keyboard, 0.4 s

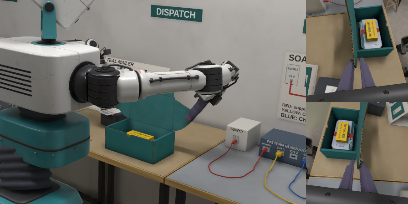R 170 522 1597, -45 82 36, 63 0 78, 16. L -140 522 1815, 49 82 -30, -52 0 -85, 16. Base. Camera 1495, 1 28 96, 100 -5 0

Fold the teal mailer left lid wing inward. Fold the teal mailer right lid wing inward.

R> a11 s9 k1 e11 x9 L> a6 s13 q11 x9
